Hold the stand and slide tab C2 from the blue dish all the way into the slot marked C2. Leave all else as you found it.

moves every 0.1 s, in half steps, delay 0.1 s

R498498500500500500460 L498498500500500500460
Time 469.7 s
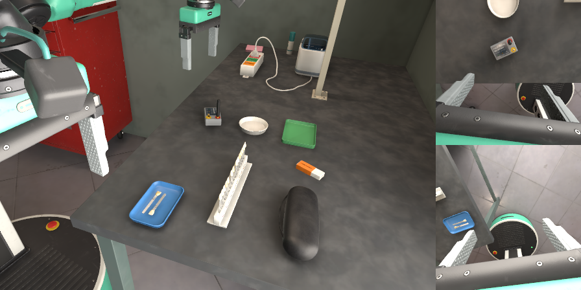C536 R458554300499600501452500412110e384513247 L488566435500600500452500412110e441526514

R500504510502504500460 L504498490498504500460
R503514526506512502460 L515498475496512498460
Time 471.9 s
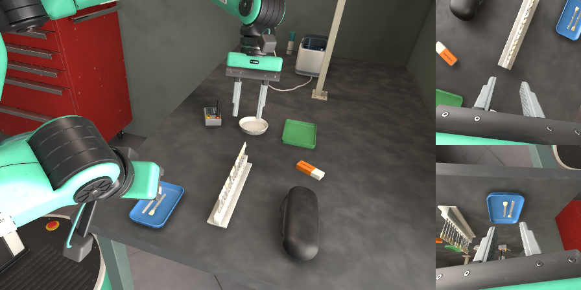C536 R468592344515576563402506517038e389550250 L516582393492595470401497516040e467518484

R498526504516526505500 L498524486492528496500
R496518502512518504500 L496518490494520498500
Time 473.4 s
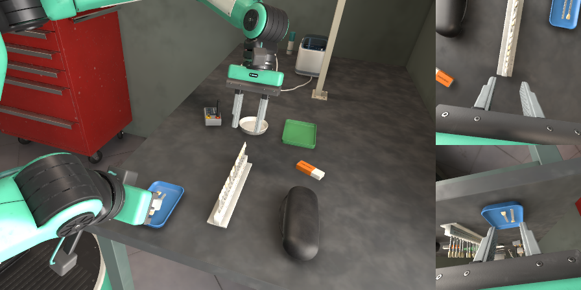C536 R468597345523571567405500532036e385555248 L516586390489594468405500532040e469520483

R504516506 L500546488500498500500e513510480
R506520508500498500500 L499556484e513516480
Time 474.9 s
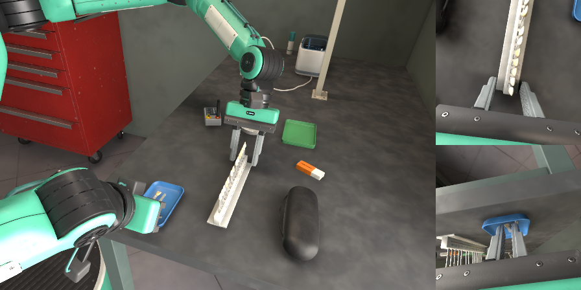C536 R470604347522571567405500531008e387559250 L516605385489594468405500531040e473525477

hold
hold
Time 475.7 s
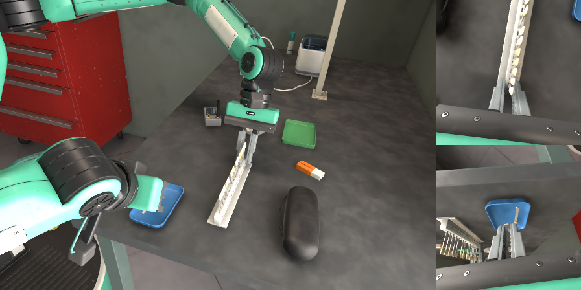C536 R471597348520577561403509521008e390552252 L516605385489594468405500531012e473525477

R508472510474478487500
R510472510474478487500
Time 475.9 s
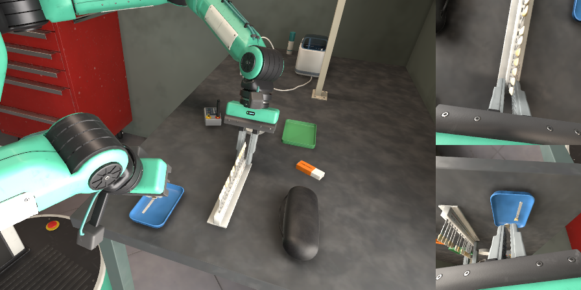C536 R472594349519582554402515511008e393547254 L516605385489594468405500531012e473525477

R512474512474478487500
R512476512474480487500
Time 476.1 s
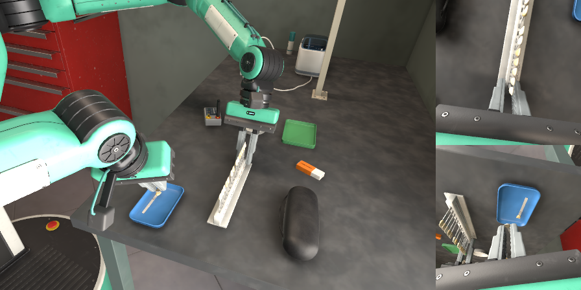C536 R474592350519586548402521501008e397542257 L516605385489594468405500531012e473525477

R514476511474480487500
R516476511472478487500
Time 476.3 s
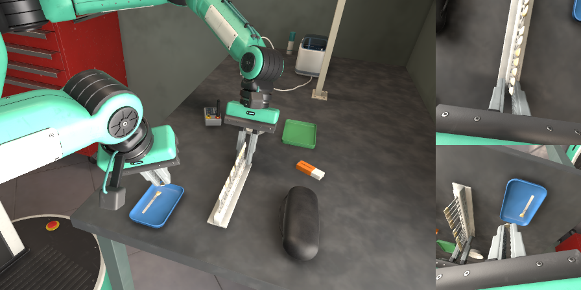C536 R475589351520589540404525491008e400538260 L516605385489594468405500531012e473525476

R516480513472478487500
R516480513474478487500
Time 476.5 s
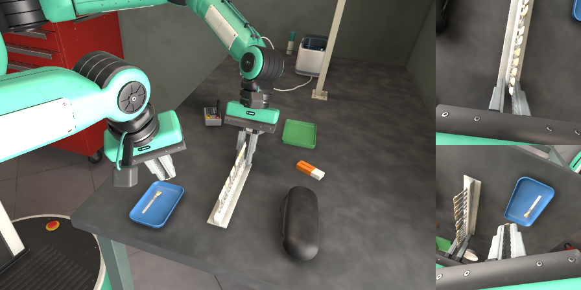C536 R478587353522593530407529477008e405531267 L516605385489594468405500531012e473525476

R518480513474478487500
R520484511474478487500
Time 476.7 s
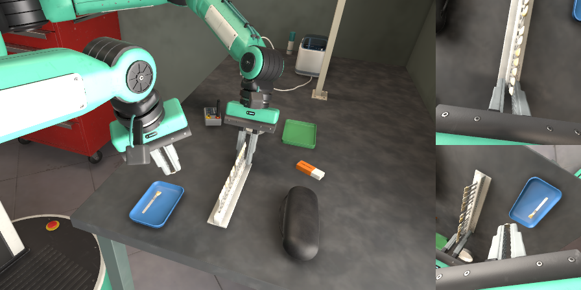C536 R480585354523594524410530469008e406529269 L516605385489594468405500531012e473525476

R520486511473478485500
R520484511473478485500
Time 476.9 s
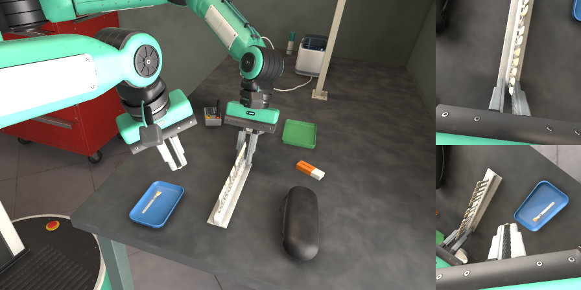C536 R483584356527595515416531456008e410524275 L516605385489594468405500531012e473525476

R518486511474478487500e518468543
R520488511474478487500e516468543
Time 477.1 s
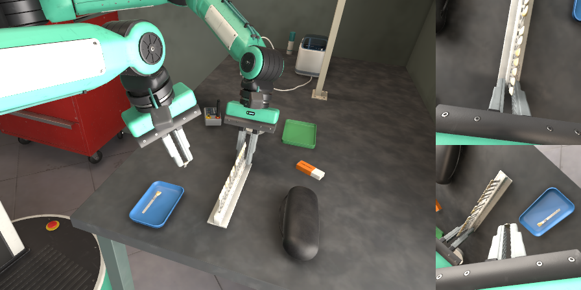C536 R485582357531595508422530446008e412520280 L516605385489594468405500531012e473525476

R522490509474478487500
R520492507474478487500
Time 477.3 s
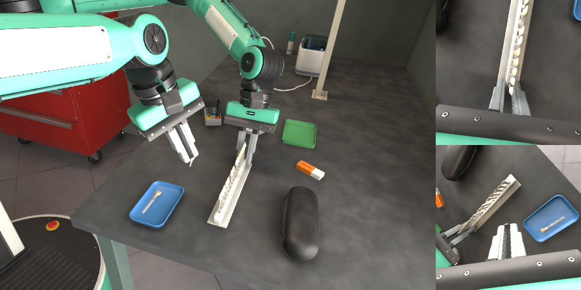C536 R488582359535594501428528436008e413517284 L516605385489594468405500531012e473525476

R520492507473478485500
R520494505473480485500
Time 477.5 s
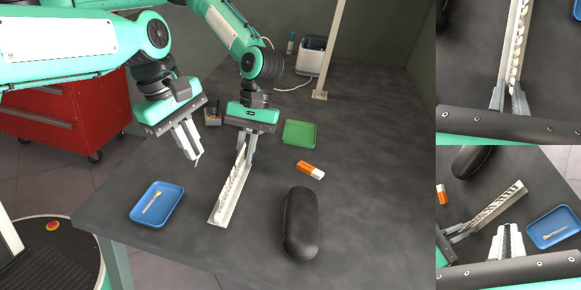C536 R491581360540591495435525428008e414514288 L516605385489594468405500531012e473525476

R520496503474480487500
R518496503474478487500
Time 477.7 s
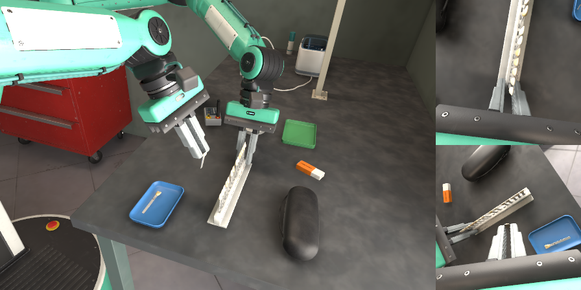C536 R493581360545588489442520421008e415512292 L516605385489594468405500531012e473525476

R518498501474478487500
R516500501474478487500
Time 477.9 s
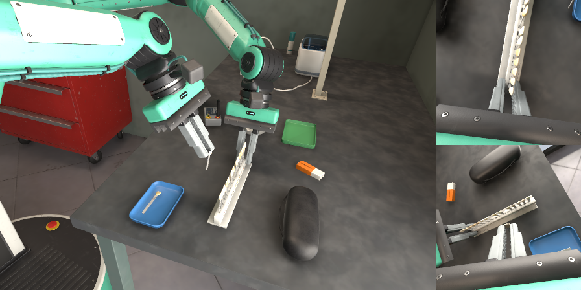C536 R495581360551585485450514414008e416511295 L516605385489594468405500531012e473525476

R516502499474478487500
R514504498476478487500
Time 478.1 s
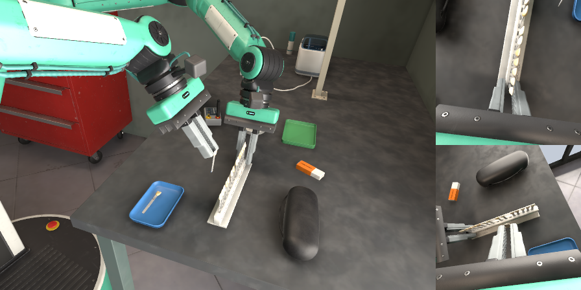C536 R497582360556580481458507409008e416510297 L516605385489594468405500531012e473525476

R512502496480482489500
R506502496486488493500
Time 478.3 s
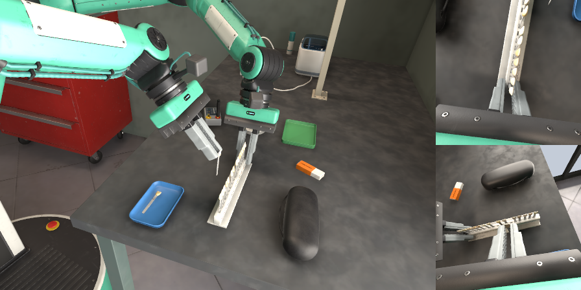C536 R499582360561576479465502406008e416509299 L516605385489594468405500531012e473525476

R502500498492494496500
R498498498
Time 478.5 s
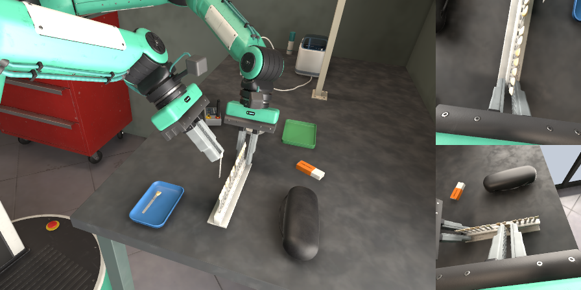C536 R500583360563575478468499405008e417508300 L516605385489594468405500531012e473525476

hold
hold
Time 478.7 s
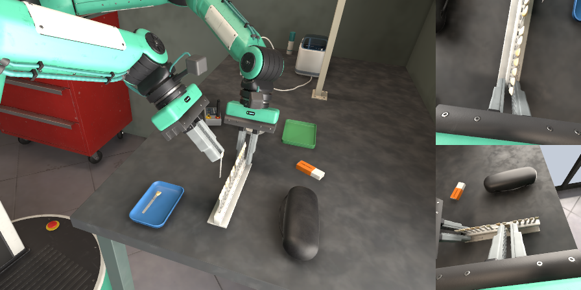C536 R500583360563574478468499405008e417508300 L516605385489594468405500531012e473525476

R506506496
R514516494502500500500
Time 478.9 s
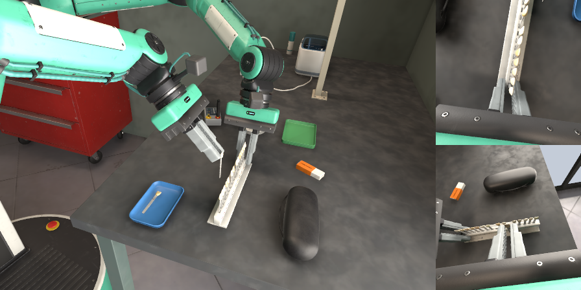C536 R500583359563574478468499405008e417509300 L516605385489594468405500531012e473525476

R516522491504498500500
R514520490
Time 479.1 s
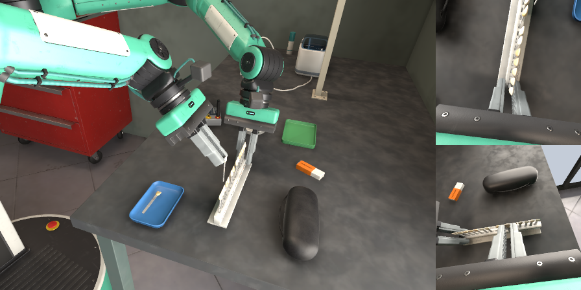C536 R502585359563575478468500405008e417510300 L516605385489594468405500531012e473525476

R510516492
R506510498
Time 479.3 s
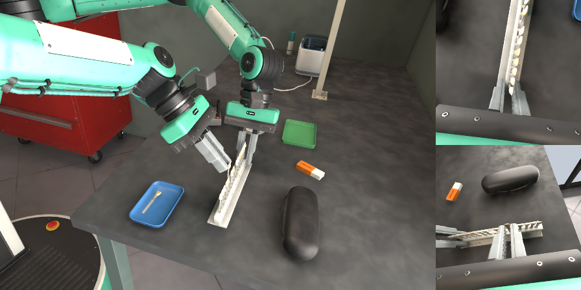C536 R504588358563575479468500405008e417513299 L516605385489594468405500531012e473525476

hold
hold
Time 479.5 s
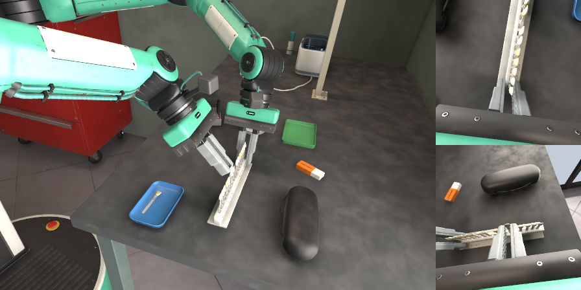C536 R504589358563575479468500405008e418513299 L516605385489594468405500531012e473525476

hold
R496500498
R496502498
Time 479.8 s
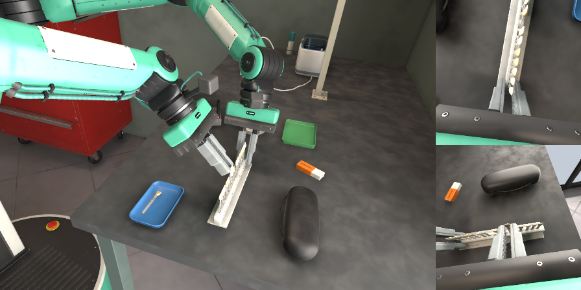C536 R504589358563575479468500405008e418513299 L516605385489594468405500531012e473525476

R496504500
R498502500
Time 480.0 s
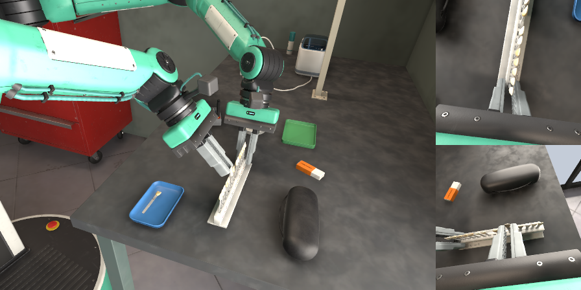C536 R504590358563575479468500405008e418514299 L516605385489594468405500531012e473525476

hold
hold
